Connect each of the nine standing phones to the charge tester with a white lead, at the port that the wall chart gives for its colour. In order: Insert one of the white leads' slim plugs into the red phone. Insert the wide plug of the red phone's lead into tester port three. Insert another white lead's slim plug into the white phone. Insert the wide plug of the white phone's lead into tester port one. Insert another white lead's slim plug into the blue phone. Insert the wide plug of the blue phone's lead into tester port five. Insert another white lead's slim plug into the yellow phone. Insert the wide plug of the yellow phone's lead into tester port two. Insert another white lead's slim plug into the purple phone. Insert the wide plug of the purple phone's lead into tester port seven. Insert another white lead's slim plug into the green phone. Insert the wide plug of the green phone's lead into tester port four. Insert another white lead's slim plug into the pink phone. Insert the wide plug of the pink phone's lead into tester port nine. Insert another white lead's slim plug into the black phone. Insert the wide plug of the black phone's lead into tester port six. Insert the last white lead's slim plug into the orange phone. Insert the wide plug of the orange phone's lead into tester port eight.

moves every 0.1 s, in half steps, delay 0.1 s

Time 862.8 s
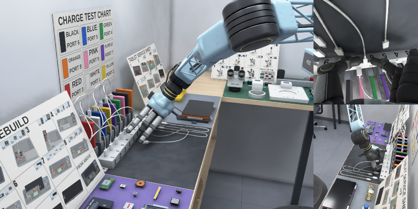C521 R487638530444583497476480405023t500476658i530621660m500522661r470621661e558522438

Ri500503497
R503496501
R507488501r500501499e505500493
R514478501i500504496e507494489
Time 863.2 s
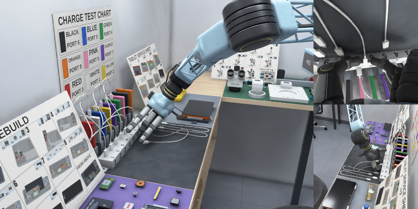C521 R487638530444583497476480405023t500476658i530622659m500522661r470625657e558521438

R521468500e507478489
R521468500
R513482502
hold
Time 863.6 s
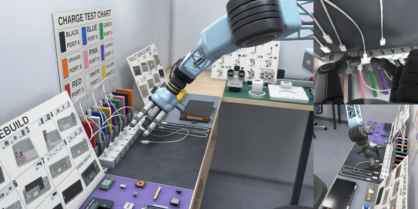C521 R491631530443582497476480405023t500476658i530622659m500522661r470625657e560518435

hold
hold
hold
R490512499
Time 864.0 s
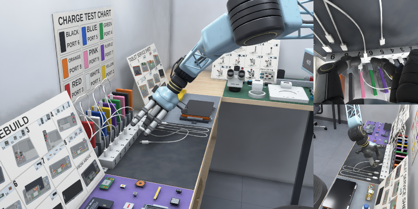C521 R491631530444582497476480405023t500476658i530622659m500522661r470625657e560517436

R481522499
R479526500
R486520499
R490512499
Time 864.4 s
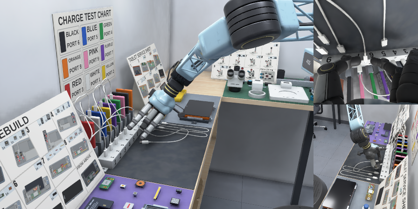C521 R488636530444583497476481405023t500476658i530622659m500522661r470625657e558520437

R493508499
hold
hold
hold
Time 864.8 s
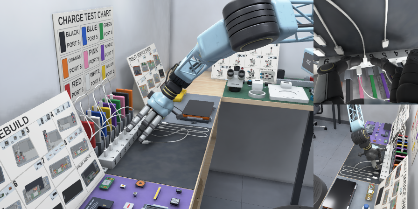C521 R487637530444583497476480405023t500476658i530622659m500522661r470625657e558521438

Rt500504500i500503498m500496500
Rt500505500m500494500
hold
Rt500504500m500494500
Rt500503500m500494500
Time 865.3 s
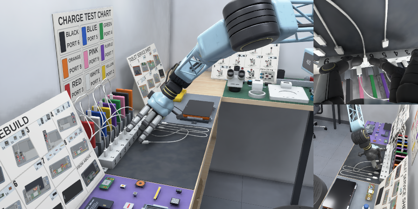C521 R487637530444583497476480405015t500479658i530624657m500518661r470625657e558521438

Rt500503500m500494500
Rt500504500m500494500
Rt500504500m500494500
Rt500500499m500499499
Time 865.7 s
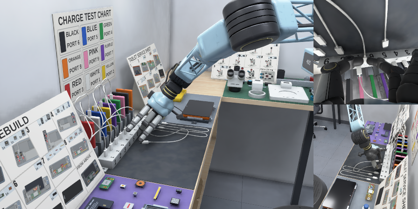C521 R487637530444583497476480405006t500482658i530625657m500511661r470625657e558521438

Rt500501498i500498502m500496497r500498502
Rt500503497i500493506m500493495r500494505
Rt500504497m500492495r500493506
Ri500492506r500493506
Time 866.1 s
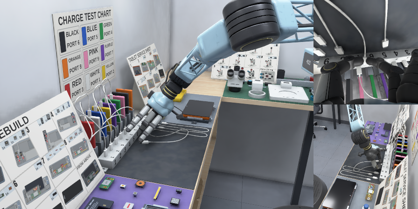C521 R487637530444583497476480405005t500482658i530623659m500510661r470623659e558521438

Rt500506497i500492506m500491495r500492506
Ri500492506r500492506
Ri500492505r500492506
Ri500492505r500492505
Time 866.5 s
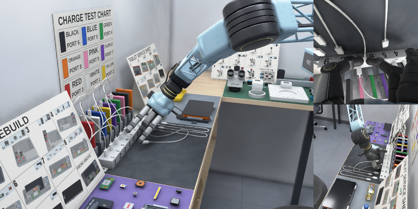C521 R487637530444583497476480405005t500483658i530613666m500510660r470613666e558521438

Ri500492505
Ri500492505r500497502
Ri500492505r500496502
R502500499i500494503r500495503
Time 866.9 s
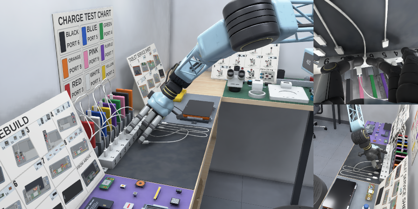C521 R487637530444583497476480405005t500483658i530604672m500510660r470606671e558521438

R506500499r500497502
R508500498r500497501
Ri500498501r500499500
R499502498
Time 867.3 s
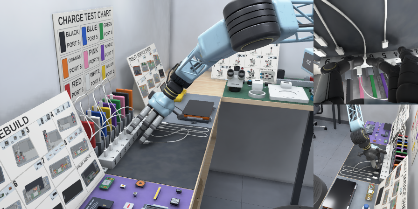C521 R488637530444583498476481405005t500483658i530597675m500510660r470602674e558521437

R496504500i500497501r500497501
hold
Rr500496502
Rr500496502
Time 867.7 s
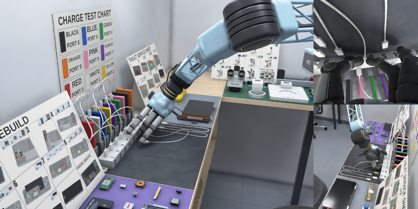C521 R487638530444583497476480405005t500483658i530594676m500510660r470599675e558521437

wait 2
Rt500503499m500496498r500500499
Rt500499500m500499500r500501499
Rm500501500r500502499
hold
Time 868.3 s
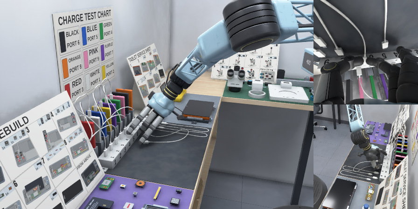C521 R487638530444583497476480405005t500482658i530594676m500510661r470595676e558521437

Rt500498500m500502500
Rt500498500i500504498m500503500r500503499
Rt500495500i500516492m500508500r500514492
Rt500492500i500517491m500510500r500517490
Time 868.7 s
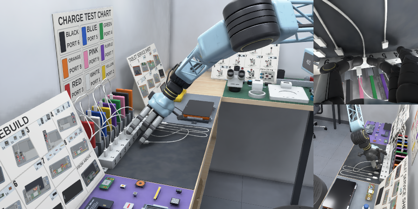C521 R487638530444583497476480405009t500481658i530596676m500513661r470599675e558521437

Rt500494500i500516490r500516490
Rt500497500i500514490r500514490
Rt500500499i500513490r500511491
Rt500501500i500510492r500508493
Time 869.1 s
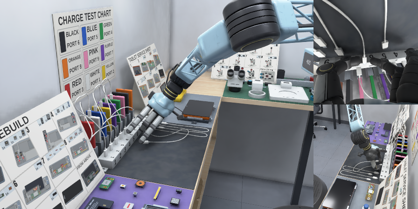C521 R487638530444583497476480405024t500475658i530617664m500522661r470618663e558521437

Rr500505496
hold
R503496501
R507488501i500501499e506498490
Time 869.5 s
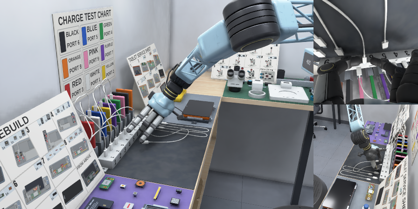C521 R487638530444583497476480405023t500476658i530624658m500522661r470625657e558521437

R516476500
R523466501
R522468502
hold
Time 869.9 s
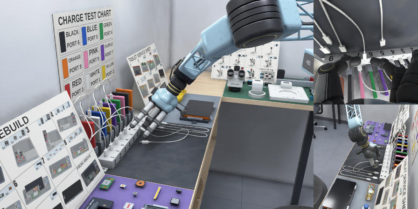C521 R491632530443582498476481405023t500476658i530625657m500522661r470625657e559519436

R503498501
hold
hold
hold
hold
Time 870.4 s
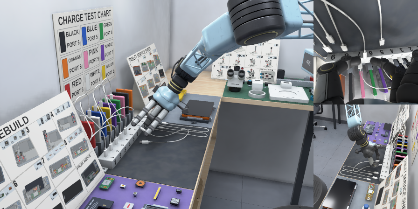C521 R492631530444583497476481405023t500476658i530625657m500522661r470625657e560517435

Rt500498503m500503502
Rt500483514m500517513
Rt500462521m500542520
Rt500445517m500556516
Rt500447506m500550505
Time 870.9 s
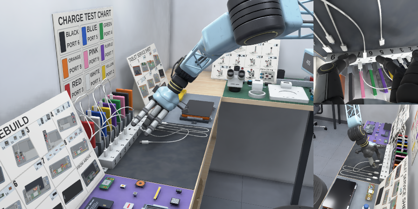C521 R492631530444583497476480405072t500454675i530625657m500549678r470625657e560517435

Rt500468499m500530498
Rt500482496m500514497
Rt500492497
hold
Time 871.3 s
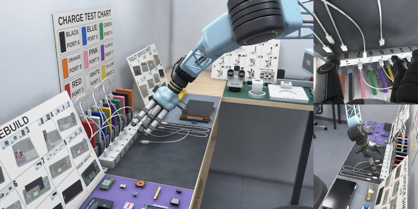C521 R492631530444583497476480405152t500411677i530625657m500589679r470625657e560517435

Rt500501499m500497500
R499500503498498501500t500505499m500493499
R499498503t500509499m500490499
R501498502497498499500t500510499m500490499
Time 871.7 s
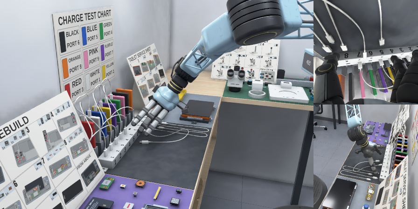C521 R492631530443582497477480405149t500412676i530625657m500584679r470625657e559517436

R501498502497498499500t500510500m500490500
R500498504498498501500t500508500m500490500
R499498503497498502500t500507500m500489500
R501498502t500506500m500489500
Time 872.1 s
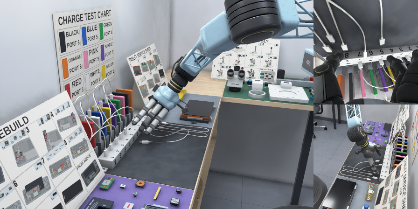C521 R492631531443582495478478405125t500423676i530625657m500572678r470625657e558517437

R501500502497498499500t500507500m500489500
R501500502497498499500t500507500m500489500
R501498502497498502500t500508500m500488500
R502498503497498502500t500508499m500488500
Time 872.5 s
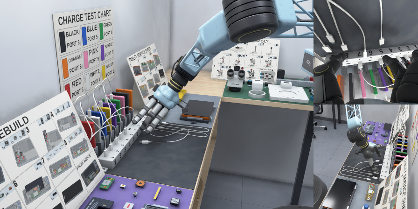C521 R492630531443582492479476405105t500431676i530625657m500559678r470625657e557516439

Rt500509499m500488500
R499498503497498499500t500509500m500488500
Rt500509500m500488500
R499498503498498501500t500510500m500488500
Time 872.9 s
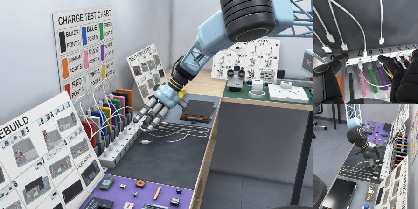C521 R492630531443581490481474405081t500440676i530625657m500545678r470625657e556516441

R501500502497498502500t500510500m500488500
R502500503496498500500t500510500m500488500
R502498503497498499500t500510500m500488500
R501498502498498501500t500511500m500488500
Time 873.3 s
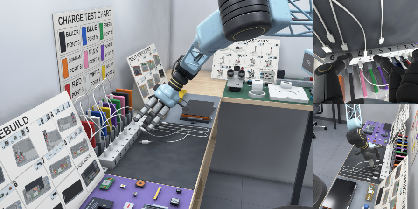C521 R492630532443581487482472406057t500451676i530625657m500530678r470625657e555516443

R501498502498498501500t500512500m500494500
R499500503497498499500t500512500m500495500
R499498503497498499500t500512500m500496500
R501498502497498499500t500512500
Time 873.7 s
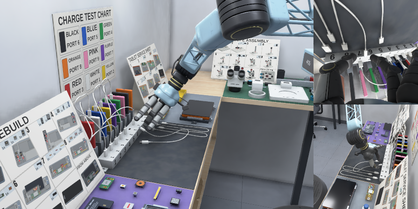C521 R492630532443581485483471406035t500463676i530625657m500522678r470625657e554515445

R501500502498498501500t500512500m500498500e498508504
Rt500502499m500496499
R500500500t500508497i500496504m500485494r500497502
Rt500502500i500500501m500501500r500500499
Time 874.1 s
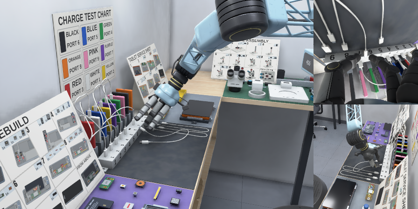C521 R492630532443580484484470406021t500473676i530625657m500518678r470625657e554516446

Rt500503501r500501499
R501500502498498501500t500502501i500501499m500508503
R502502503494494501500t500500501m500501500
R501504506488492502500t500507497i500499501m500487495r500495504
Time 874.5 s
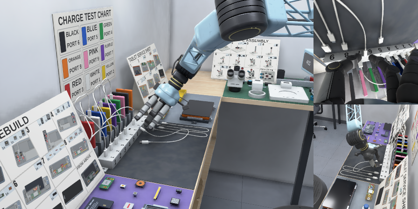C521 R492629532443580482486469406019t500477676i530623658m500518678r470625656e554516446

R498504505483488503500t500501500i500502498m500501500r500499500
R499504507483488503500t500502499i500502498m500499500r500499500
R501504506485488502500t500499501m500508503r500503498
R501504506485488502500t500500501i500503497
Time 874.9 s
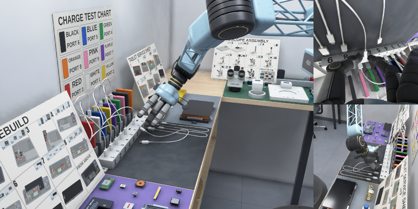C521 R492630533443576469493459409013t500479675i530622659m500515677r470623658e549517456

R501504506483488503500
R501506506483488503500
R501506506483488503500e484520553
R501504506483488503500
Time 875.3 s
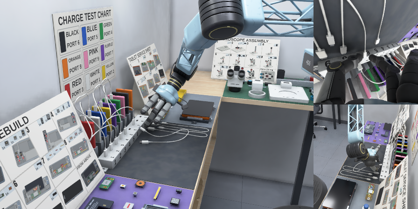C521 R493631534445571456502448414017t500479676i530622659m500519678r470625657e545519467

R501504506486488503500
R499504507486488503500
R500504504489492501500
hold
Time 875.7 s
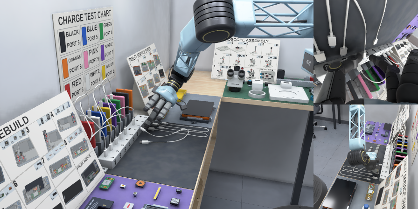C521 R493632535448565444510440421017t500479676i530622659m500519678r470625657e543523478

hold
hold
R500500500
hold
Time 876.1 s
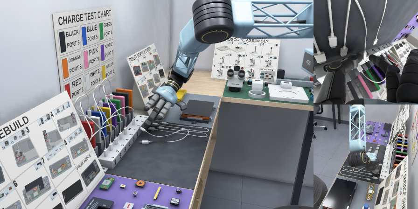C521 R493632535448564443511439421017t500479676i530622659m500519678r470625657e542523480

Rt500504500
hold
Rt500504500
hold
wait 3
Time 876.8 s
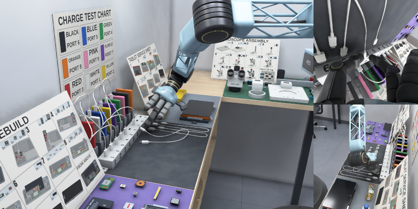C521 R493632535448564443511439421013t500483676i530622659m500519678r470625657e542523479

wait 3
R496506498500510500500
R493514495501520502500
R491514492501514502500
R490514490
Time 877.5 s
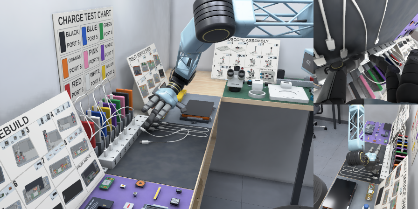C521 R492634534443564448504439421013t500483676i530622659m500519678r470625657e543522478

R489510493
R492508493
R494506494
R495504496
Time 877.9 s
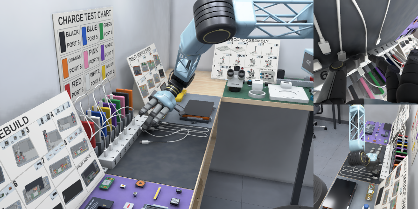C521 R490636533443564449504439421013t500483676i530622659m500519678r470625657e543523477

R498502497
hold
hold
hold
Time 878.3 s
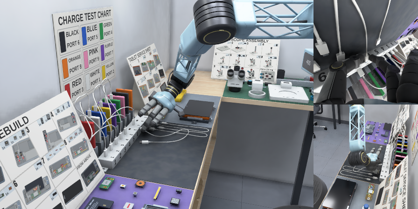C521 R489637532443564449504439420013t500483676i530622659m500519678r470625657e543523477

hold
Rt500503500i500502498m500497500
Rt500505500m500495500
hold
Rt500503499m500494498
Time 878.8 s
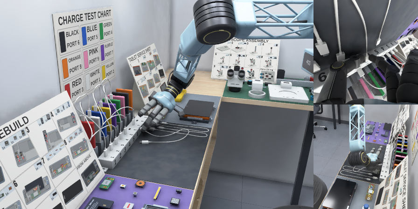C521 R489637532443564449504439420009t500485676i530622660m500518678r470625657e543523477

Rt500511494i500500499m500481491r500497503
Rt500519490i500497503m500469483r500493506
Rt500522488i500493505m500466481r500491508
Rt500521489i500493505m500466481r500492507
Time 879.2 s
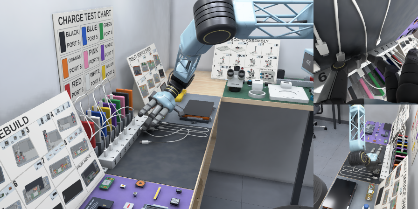C521 R489636532443564449504439420001t500489674i530618663m500513677r470622659e543523477

Ri500493505r500492506
Ri500492505r500492506
Ri500492505r500494504
Ri500492505r500495503
